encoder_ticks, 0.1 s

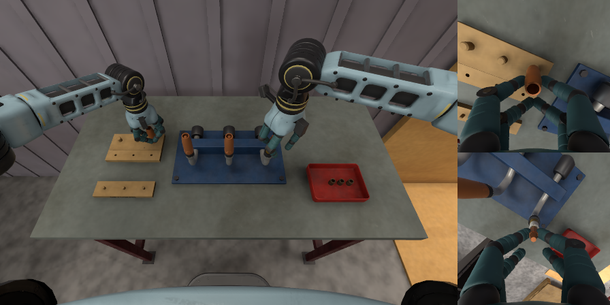R joints 85 40 -89 107 -93 89 -56, 441 -120 184, -2 1 -100, 55 -84 -2, 5, tips 19 -10 131, 19 11 130, -19 22 133, -19 -22 132. L joints 77 38 -96 69 -95 73 -36, 559 253 62, 0 0 -100, 38 -92 0, 17, tips 19 16 130, 19 -18 131, -19 -6 127, -19 6 127. Torso joints 795. Base. Head 0 57. Camera 124 0 632, 55 0 -84, 0 -100 0
3016,2504,1033,3267,986,3057,1408,5,19,-10,131,19,11,130,-19,22,133,-19,-22,132,2920,2481,953,2830,969,2873,1644,17,19,16,130,19,-18,131,-19,-6,127,-19,6,127,795,0,0,2048,2050,2693

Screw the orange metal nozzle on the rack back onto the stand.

3005,2490,1046,3273,975,3059,1866,0,19,13,118,19,-26,103,-19,23,133,-19,-22,132,2937,2492,958,2849,975,2894,1649,2,19,1,124,19,6,120,-19,6,121,-19,-6,121,795,0,0,2048,2050,2693
